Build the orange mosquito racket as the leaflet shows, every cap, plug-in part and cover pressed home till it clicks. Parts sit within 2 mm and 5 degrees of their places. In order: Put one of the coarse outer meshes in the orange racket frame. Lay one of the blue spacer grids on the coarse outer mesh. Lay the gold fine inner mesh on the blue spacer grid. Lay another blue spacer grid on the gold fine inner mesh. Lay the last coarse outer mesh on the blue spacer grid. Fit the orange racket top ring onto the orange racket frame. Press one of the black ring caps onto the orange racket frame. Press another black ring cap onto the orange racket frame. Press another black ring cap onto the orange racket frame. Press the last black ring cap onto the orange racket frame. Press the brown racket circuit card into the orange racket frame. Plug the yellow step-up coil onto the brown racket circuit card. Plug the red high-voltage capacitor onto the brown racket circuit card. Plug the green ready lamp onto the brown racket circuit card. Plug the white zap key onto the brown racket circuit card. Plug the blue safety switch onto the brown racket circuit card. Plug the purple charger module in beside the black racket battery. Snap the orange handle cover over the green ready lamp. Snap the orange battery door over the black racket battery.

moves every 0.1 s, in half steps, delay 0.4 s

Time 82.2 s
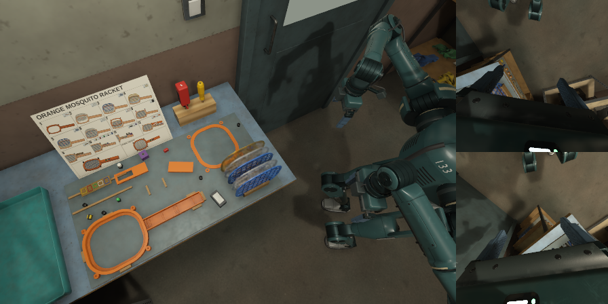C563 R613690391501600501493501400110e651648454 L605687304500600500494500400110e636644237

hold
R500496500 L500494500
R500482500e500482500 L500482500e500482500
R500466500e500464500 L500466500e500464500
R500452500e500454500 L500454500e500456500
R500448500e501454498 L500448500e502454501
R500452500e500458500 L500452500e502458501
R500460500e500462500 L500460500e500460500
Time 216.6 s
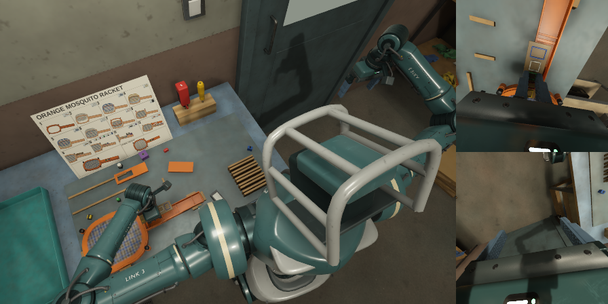C563 R623671400500600499405500467110e671646353 L444736303499600499549500413015e432654235

L499500502
hold
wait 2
L502508501
L502514501
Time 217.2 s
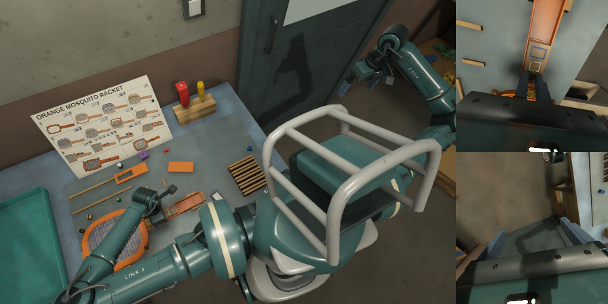C563 R623671400500600499405500467110e671646353 L447739302500600499549499413015e432654236

L500516500
L500514500503500500500
L500514500
L498516499500500500500
L500520500
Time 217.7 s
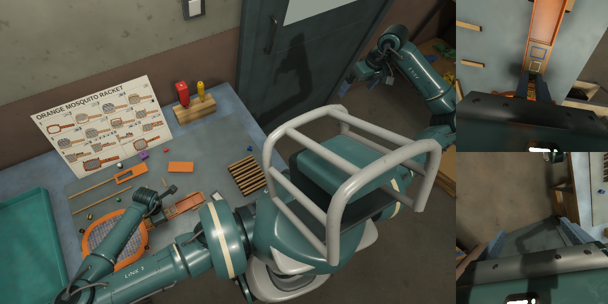C563 R623671400500600499405500467110e671646353 L447741302500600499549499413015e432655237

L500522500
L500526500
L500530500
L500532500
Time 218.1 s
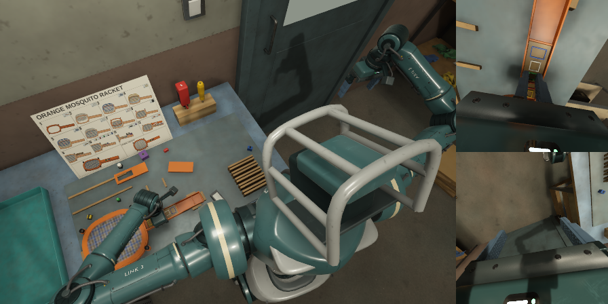C563 R623671400500600499405500467110e671646353 L447744302500600500549500413015e431655237

hold
hold
hold
hold
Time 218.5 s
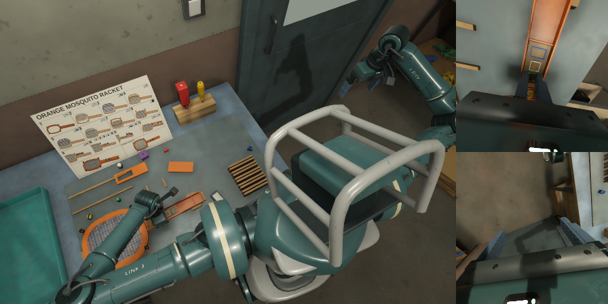C563 R623671400500600499405500467110e671646353 L447745302499600500549500413015e431655238

L499522502
L500512500
L499504502
L499496502
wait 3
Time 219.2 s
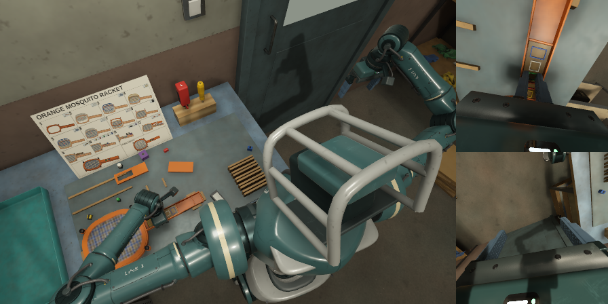C563 R623671400500600499405500467110e671646353 L447745302499600500549500413015e431655238

L500498500
hold
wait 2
L500502500
L499504502500502500510
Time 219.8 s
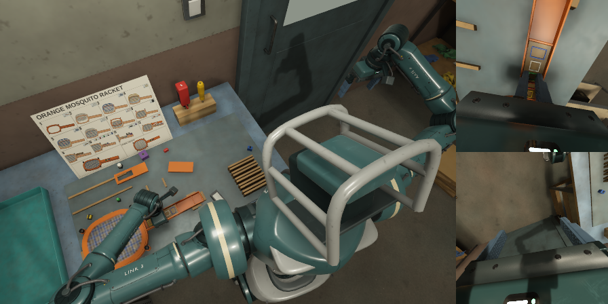C563 R623671400500600499405500467110e671646353 L447744302500600500549500413015e431655238

L499504502500502500503
L500502500
hold
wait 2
L500502500500500500500
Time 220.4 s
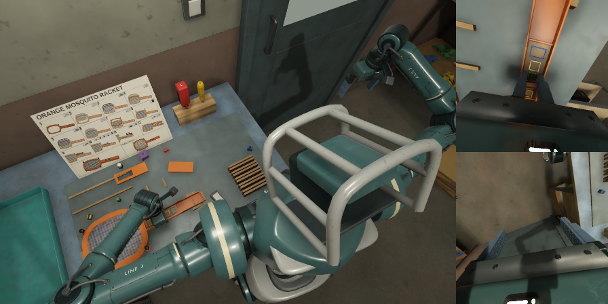C563 R623671400500600499405500467110e671646353 L447744302500600500549500413021e431655238

hold
hold
hold
hold
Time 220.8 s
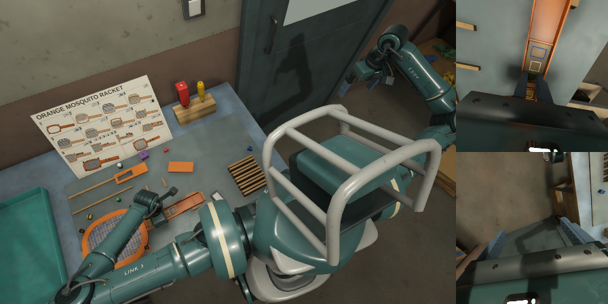C563 R623671400500600499405500467110e671646353 L447744302500600500549500413018e431655238

hold
L501502498
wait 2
L501480498
L501458498
L500446500
L500446503e511498476
L499466502e507502488
hold
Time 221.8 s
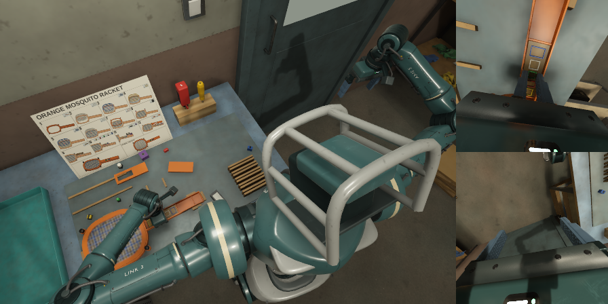C563 R623671400501600499405500467110e671646353 L447742302500600500549500413018e431655237

hold
hold
L500500500 B499500501
B498502511
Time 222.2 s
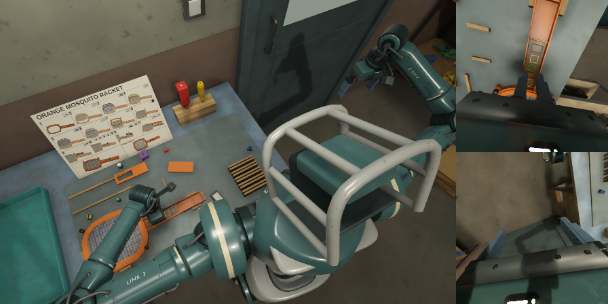C563 R623671400500600499405500467110e671646353 L447732302500600500549500413018e434653233

B495505529
B493508545
B492509551
B492508548
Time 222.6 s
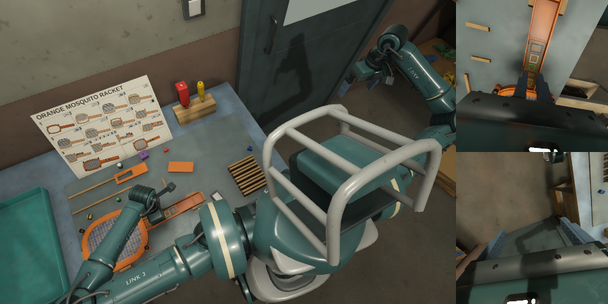C563 R622671400500600499406500467110e671646353 L447733302500600500549500413018e434653233

B494506534
B497503515
hold
hold
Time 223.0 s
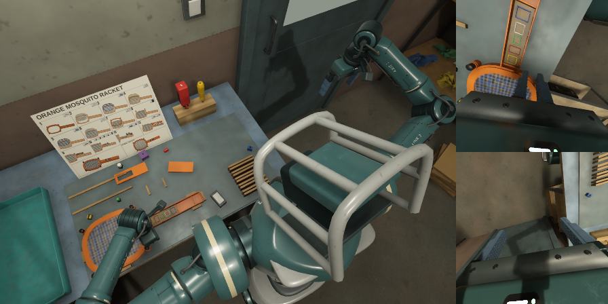C563 R603671403501600499411500455110e660646362 L442733282500600500560500420018e438653215

hold
hold
hold
hold
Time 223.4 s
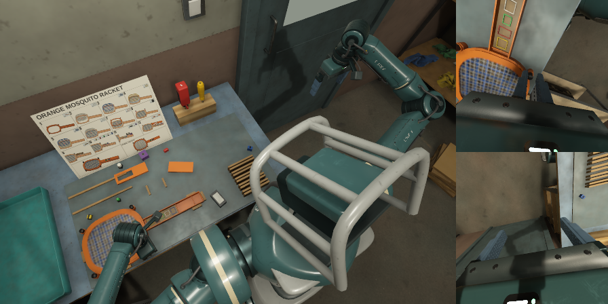C563 R597671404501600499413500451110e653646366 L442733276500600500564500423018e441653205

L473494512500490500511
L443488524500478500500
L420490534500470500500
L406494538500464500500
L402496540499462502500
